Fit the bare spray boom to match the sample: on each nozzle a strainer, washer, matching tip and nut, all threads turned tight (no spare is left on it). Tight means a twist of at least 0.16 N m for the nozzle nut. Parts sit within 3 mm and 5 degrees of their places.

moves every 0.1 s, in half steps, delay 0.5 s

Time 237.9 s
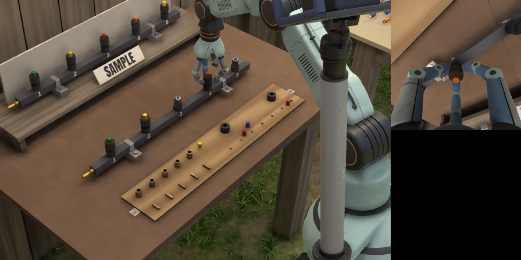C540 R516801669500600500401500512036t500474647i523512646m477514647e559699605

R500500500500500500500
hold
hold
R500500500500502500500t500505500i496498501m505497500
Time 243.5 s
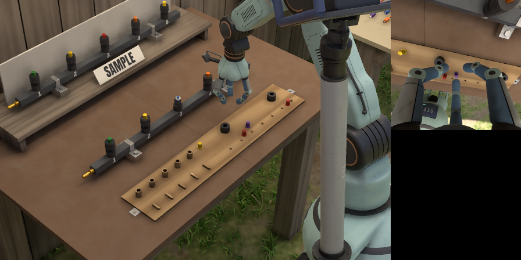C540 R536801637499600501584500555033t500475647i522512646m479513647e571677585

R505512493
R502506499
hold
hold
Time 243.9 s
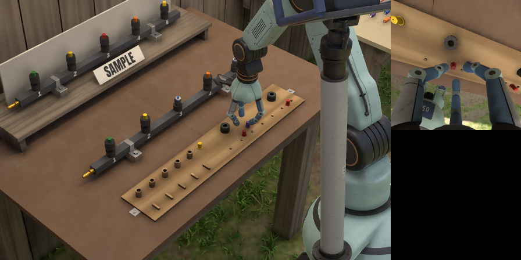C540 R543809625500600501578500563034t500475647i522512646m479513647e572675583

hold
R500510500t500505500i496498500m504497500
R500520500
R500526500
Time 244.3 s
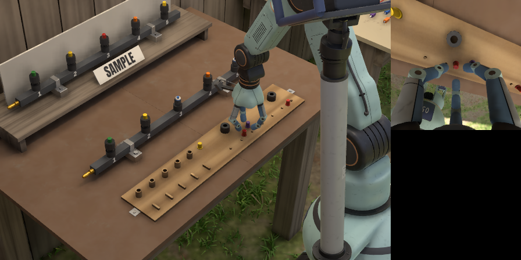C540 R544810624500600500578500562034t500475647i522512646m479513647e571676583

R500530500t500505498i494497498m506496497
R500526500t500501500i499500500m501500500
R500516500t500499500
R500508500t500498501
hold
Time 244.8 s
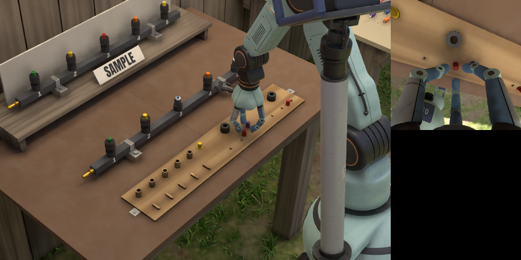C540 R544813624500600500578500562026t500479647i519511646m481511647e570678586

hold
hold
Rt500505500i497498500m504497500
hold
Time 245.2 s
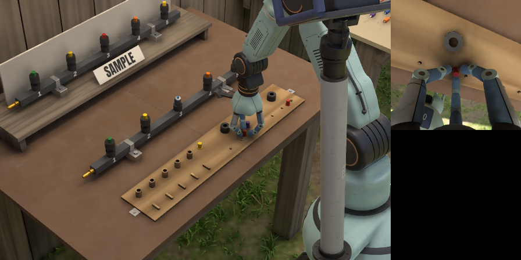C540 R544818624500600500578500562022t500481646i516510646m484510646e568680588

Rt500505500i497498500m504497500
Rt500505500i496498500m504497500
Rt500505500i497498500m504498500
Rt500505500i496498500m505498500
Ri496498500m505497500
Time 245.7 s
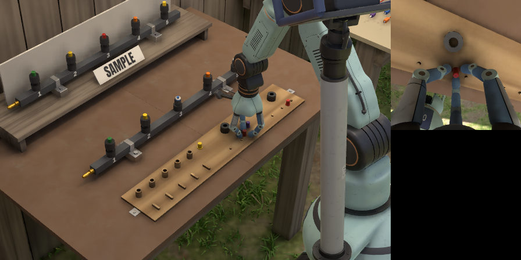C540 R544818624500600500578500562018t500483647i515509646m485508647e568680588

Rt500503498i496497498m505497497
Rt500507495i491494494m510494493
Rt500511493i486492491m514492490
R500498500i487493492m513493492
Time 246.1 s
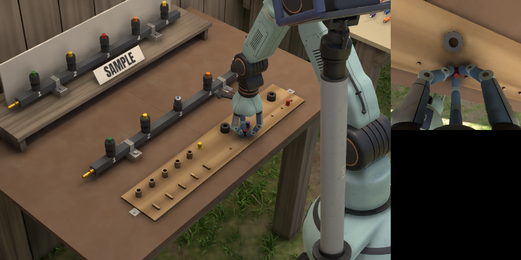C540 R544818624500600500578500562010t500488647i513507647m489506647e568680588

R500494500t500510495
R500490500
R500486500
R494480502500490500500
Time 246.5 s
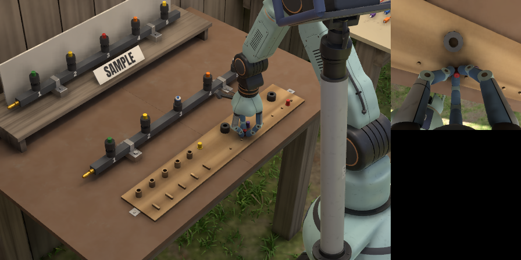C540 R544818624500600500578500562007t500489646i512506646m491505646e568680588

R484470506500476500500
R465462512500466500500
R444460518500462500500
R429458525500460500500
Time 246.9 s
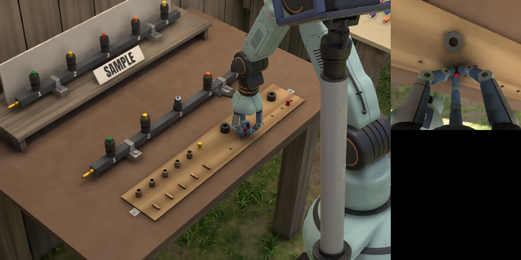C540 R544816624500600500578500562007t500489646i511506646m491505646e569679587

R425458526498462501500
R423460528498462501500
R422464526500462500500
R422464526500462500500
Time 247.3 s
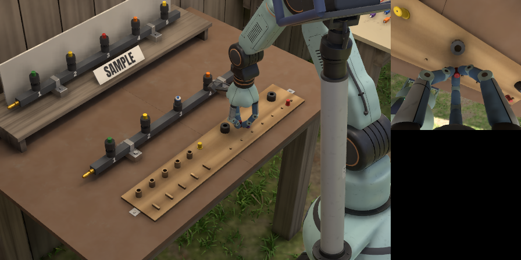C540 R536808627500600500562500579007t500489646i511506646m491505646e569677584

R422464526500464500500
R423464528501462502500
R425466526501462502500
R433472524500464503500
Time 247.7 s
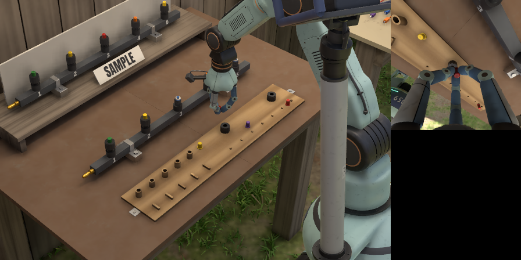C540 R520800633500600500537500593007t500489646i511506646m491505646e564680585

R441480520498464501500
R458490516500474500500
R474500510501488502500
R487504503
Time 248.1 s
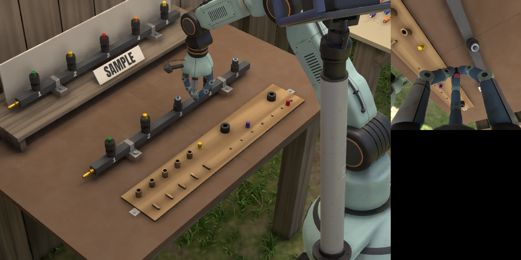C540 R503792639500600500509500600007t500489646i511506646m491505646e557686587

R496504501
hold
R500502500
R500502500
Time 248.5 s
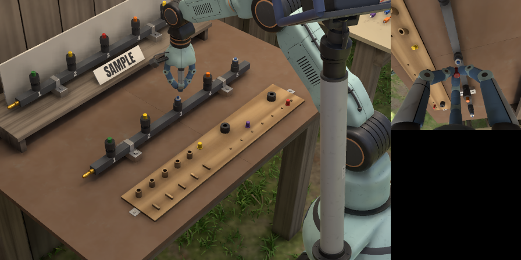C540 R493790642500600500490500600007t500489646i511506646m491505646e553691590

hold
hold
Rt500509496i486493492m512493493
hold
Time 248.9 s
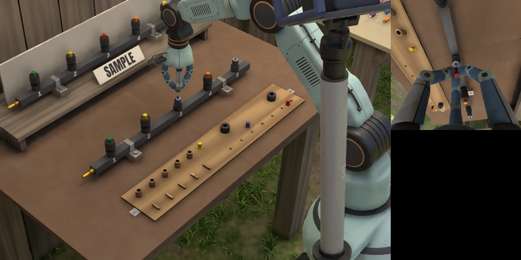C540 R493790643500600500490500600007t500489646i511506646m491505646e552692590

hold
R500510500
R502520499
R503526500
R501526502
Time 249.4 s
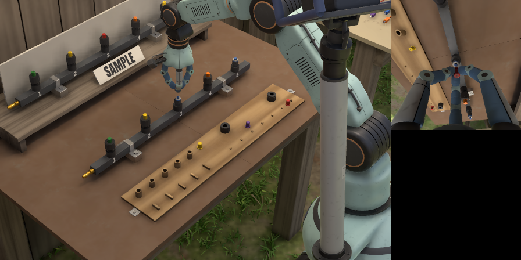C540 R493790643500600500490500600007t500489646i511507646m491505646e552692590

R500522500
R500516500
R500508500
hold
